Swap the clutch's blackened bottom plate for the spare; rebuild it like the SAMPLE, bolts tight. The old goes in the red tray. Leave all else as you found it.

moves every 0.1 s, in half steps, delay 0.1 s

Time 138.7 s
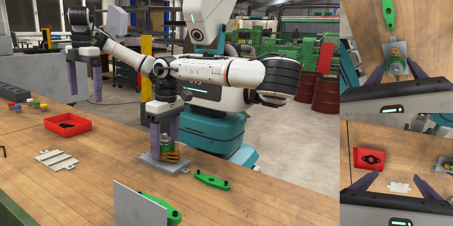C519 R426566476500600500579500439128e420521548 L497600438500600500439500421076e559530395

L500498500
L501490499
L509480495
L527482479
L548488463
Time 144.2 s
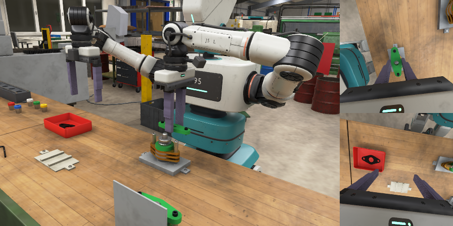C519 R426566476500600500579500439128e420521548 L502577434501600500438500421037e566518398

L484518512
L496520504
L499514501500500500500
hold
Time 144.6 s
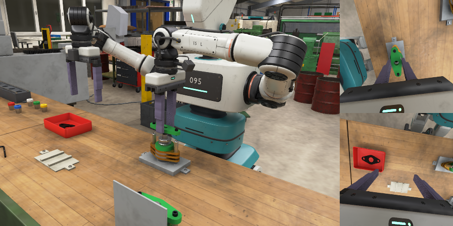C519 R426566476500600500579500439128e420521548 L497580438500600500438500421037e561519399

hold
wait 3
L501500499
L501504499
L501508499
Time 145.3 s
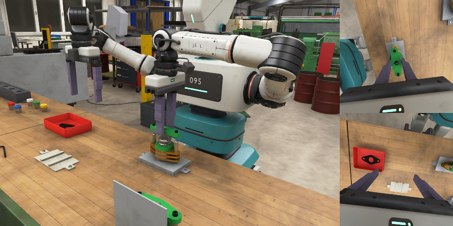C519 R426566476500600500579500439128e420521548 L497581438500600500438500421037e560520399

L500508500
L500508500
L500508500
L500508500
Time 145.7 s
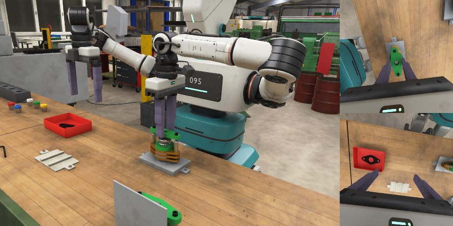C519 R426566476500600500579500439128e420521548 L497583438500600500438500421037e560521398

L500508500
L500506500
L500504500
L500502500
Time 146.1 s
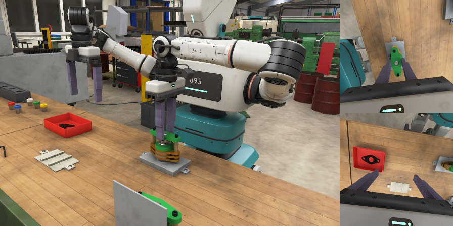C519 R426566476500600500579500439128e420521548 L497585438500600500438500421037e560522398

hold
hold
L500500500500500500517
hold
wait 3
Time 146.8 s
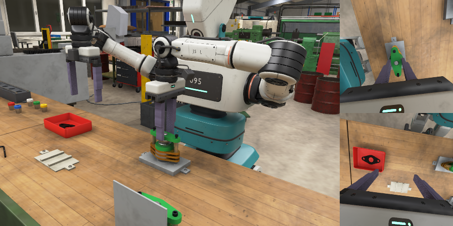C519 R426566476500600500579500439128e420521548 L497585438500600500438500421043e560522398

hold
L504498496
L514494489
L525488482
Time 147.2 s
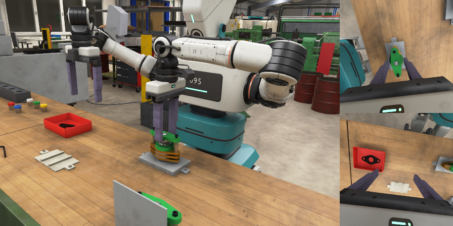C519 R426566476500600500579500439128e420521548 L498585437500600500438500421054e561522398

L530484477
L530486477e537494492
L526490481
L517492486
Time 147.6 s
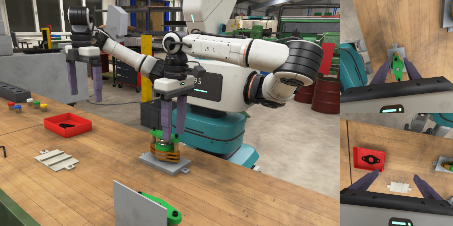C519 R426566476500600500579500439128e420521548 L504582433500600500439500421054e568521395

hold
L501498499
L500500500499500499460
L500500500500500500460
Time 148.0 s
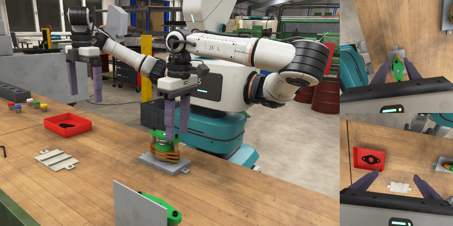C519 R426566476500600500579500439128e420521548 L505581431500600500438500421054e571521395

L500500500500498500460
hold
L500500500500500500464
hold
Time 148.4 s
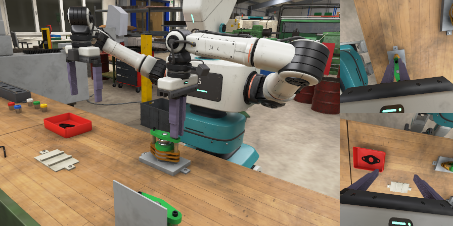C519 R426566476500600500579500439128e420521548 L505581431500600500439500421014e571521395

hold
hold
hold
hold
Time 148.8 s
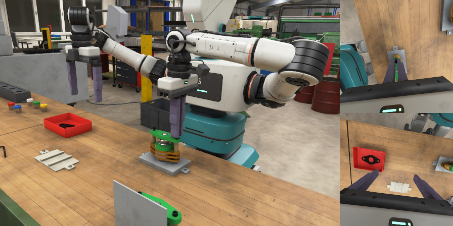C519 R426566476500600500579500439128e420521548 L505581431500600500439500421008e571521395

L500502500500542500500
L500502500500584500500
L500502500500600500500e493522493
L500502500500600500500
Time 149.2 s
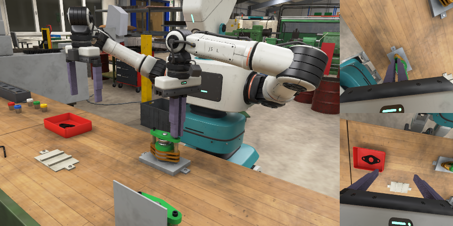C519 R426566476500600500579500439128e420521548 L505581431500600500413500451008e570524394

L500502500500600500500
L500502500500600500500e489524494
L500502500500600500500
L500502500500600500500e494514497
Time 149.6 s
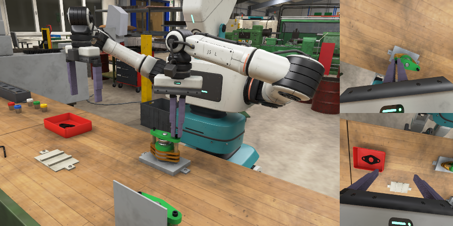C519 R426566476500600500579500439128e420521548 L505581431500600500403500524008e568529393

L501502499500600500500e501496501
L501502499500600500500
L501502499500600500500e500500500
L501502499499600499500e501494501
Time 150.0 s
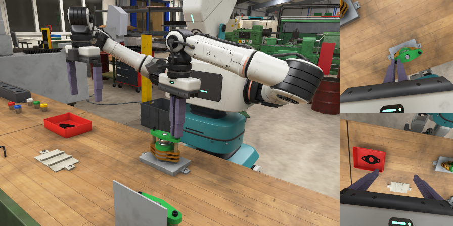C519 R426566476500600500579500439128e420521548 L505581431500600500446500584008e567531392

L501502499499598499500
L501502499500596500500e494516497
L501502499501578499500
L501502499500554500511
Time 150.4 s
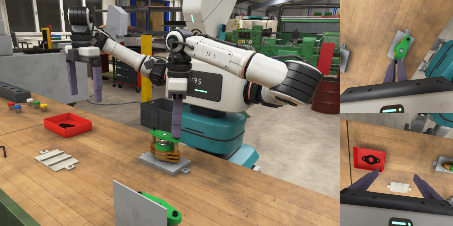C519 R426567476500600500579500439128e420521548 L505581431499600500514500599008e567532392

L501502499499532499500
L501502499499516499500
hold
hold
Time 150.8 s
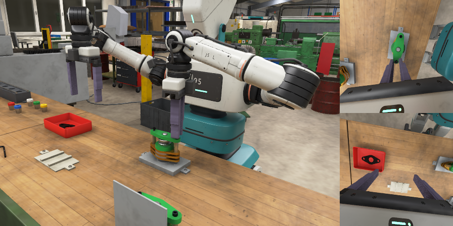C519 R426566476500600500579500439128e420521548 L505581431500600499535501594019e566534392

hold
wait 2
L500500500500456500500
L500500500500412500500e511478503
L500500500501396501500
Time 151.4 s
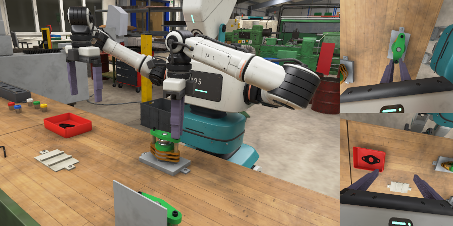C519 R426566476500600500579500439128e420521548 L505581431500600499523500597019e566533392

L500498500501394501500
L500500500500394500500e511474506
L499500501500394500500
L500500500500394500500
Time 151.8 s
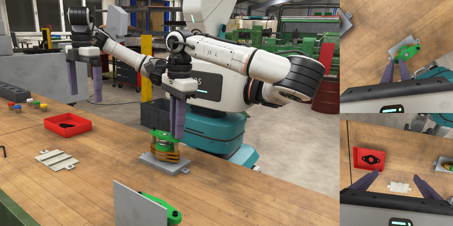C519 R426566476500600500579500439128e420521548 L505581431500600500447500585019e569528393

L501500499500394500500e508474509
L500500500500394500500
L500500500500396500500e508472512
L500500500500396500500
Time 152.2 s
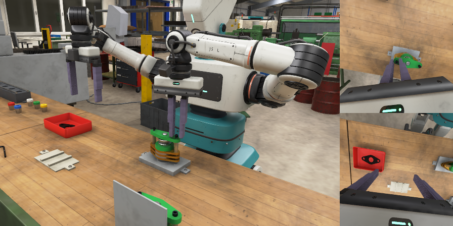C519 R426566476500600500579500439128e420521548 L505581431500600500402500521019e570522394

L500498500500394500500
L500498500500394500500e508470514
L500500500500394500500
L500500500500394500500e508470517
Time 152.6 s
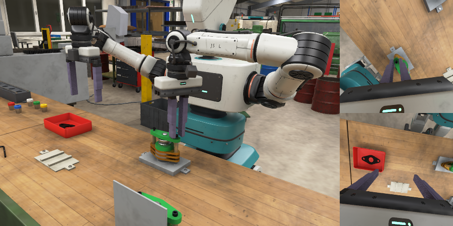C519 R426566476500600500579500439128e420521548 L505581431500600500416500445019e572517397

L500500500500394500500
L500500500500394500500e507470519
L500500500500396500500
L500500500500396500500e505468523
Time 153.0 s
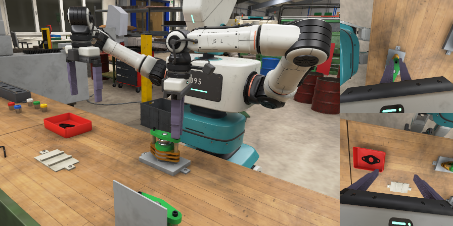C519 R426566476500600500579500439128e420521548 L505581431500600500481500402019e574510401

L500500500500394500500
L500500500500394500500
L500500500500394500500e505468528
L500500500500394500500
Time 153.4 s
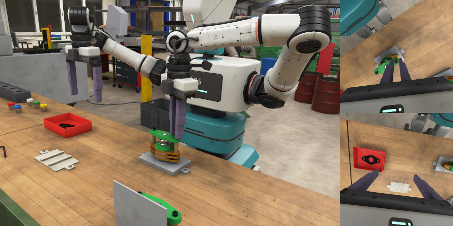C519 R426566476500600500579500439128e420521548 L505581431500600500557500418019e575504405

L499498501500396500500e503466533
L500500500500396500500
L500500500499394501500
L501500501500394500500e502488514
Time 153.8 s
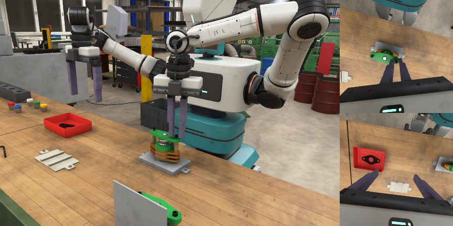C519 R426566476500600500579500439128e420521548 L505581431500600500599500483019e576496413

L501500501500398500500e501500499
L500500500500420500500
L500500500500444500481
L500500500499468501500
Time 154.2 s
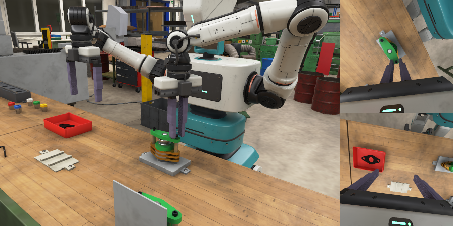C519 R426566476500600500579500439128e420521548 L506581431501600500585500552019e576494415

L500500500499484501500
L500500500
hold
hold
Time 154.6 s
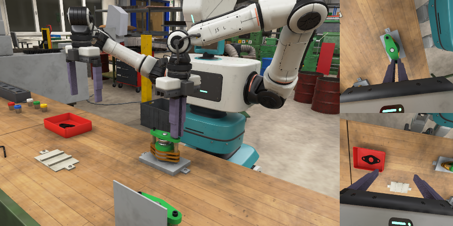C519 R426566476500600500579500439128e420521548 L505581431500600499576500565009e576493416

hold
hold
L500500500501546499500
L500500500501590499500e499528467
L500500500501606499500
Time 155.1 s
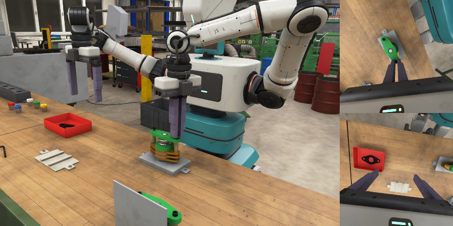C519 R426566476500600500579500439128e420521548 L505581431500600499589500546009e576494415

L500500500500606500500
L500500500500606500500e499532467
L500500500501608499500
L500500500501608499500e496532473
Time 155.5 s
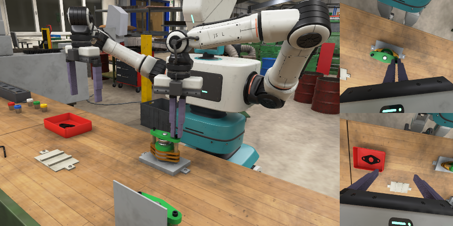C519 R426566476500600500579500439128e420521548 L505581431500600499595500468009e575502407

L500500500501606499500
L501500501500606500500e495530477
L503500500500608500500
L501500499500608500500e493528481
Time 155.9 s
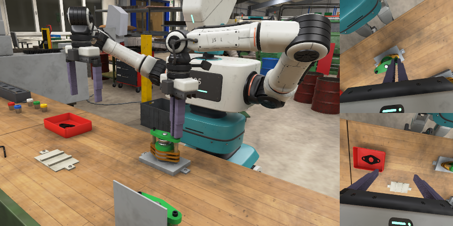C519 R426566476500600500579500439128e420521548 L505581431500600500542500409009e574509402

L501500499501606499500
L501500499500606500500
L501500499499608499500e493526487
L501500499499608499500
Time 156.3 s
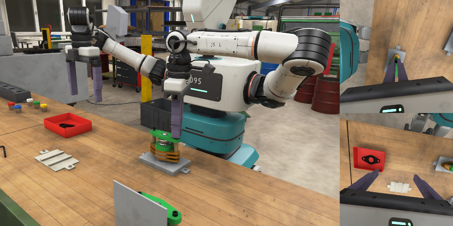C519 R426567476500600500579500439128e420521548 L505581431499600500464500407009e573516397

L501500499499606499500
L501500499500606500500e493524490
L501500499500608500500
L501500499500608500500
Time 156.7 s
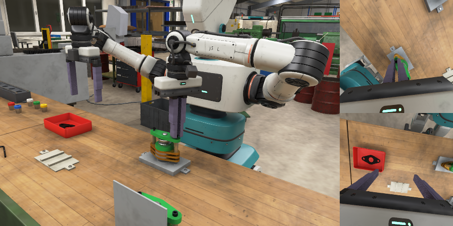C519 R426566476500600500579500439128e420521548 L505581432500600500408500462009e571522395

L501500499499606499500e490522493
L500500497499606499500
L500500497500608500500e492522494
L500500497500608500500
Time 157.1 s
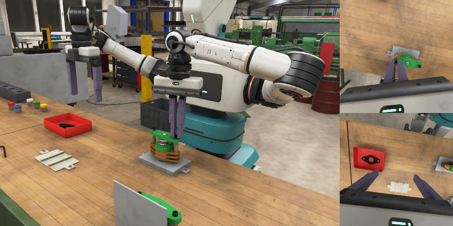C519 R426566476500600500579500439128e420521548 L505581432500600500408500540009e568527393

L500500497500606500500
L500500497500606500500e500500500
L500500497500608500500e504490502
L499500499499608501500
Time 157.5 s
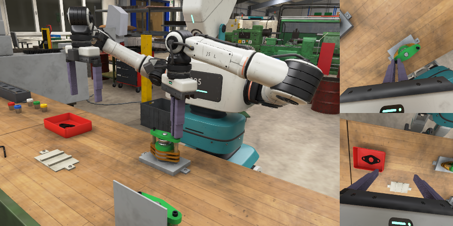C519 R426566476500600500579500439128e420521548 L505582431500600500466500594009e567531392

L499500499499602501500
L499500499500582500500
L500500500500556500510e496508498
L500500500500532500500
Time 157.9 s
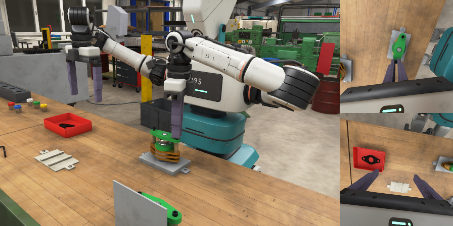C519 R426566476500600500579500439128e420521548 L505582431500600500532500595009e566534391

L500500500500516500500
L500500500500506500500
hold
L500500500
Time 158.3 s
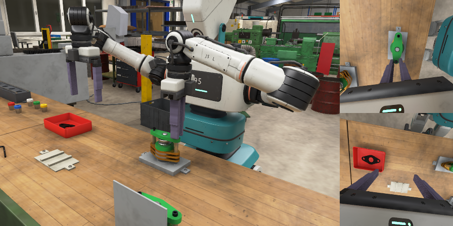C519 R426566476500600500579500439128e420521548 L505582431500600500543500590019e566535391

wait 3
L500500500500454500500
L500500500500408500500e507480504
L500500500500392500500
L500500500500390500500e511472506
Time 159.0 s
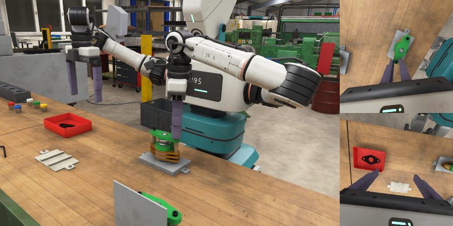C519 R426567476500600500579500439128e420521548 L505582431500600500500500600019e566533392

L500500500500390500500
L500498500500390500500
L500500500500390500500e508474509
L500500500500390500500
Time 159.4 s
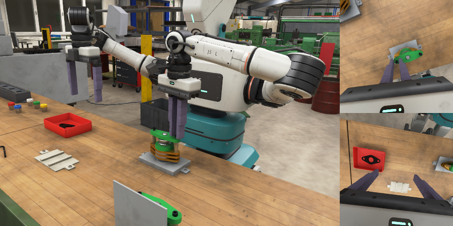C519 R426566476500600500579500439128e420521548 L505582431500600500427500568019e568528393

L500500500499390501500e510472510
L500500500500390500500
L500500500500390500500e510470513
L500500500500390500500
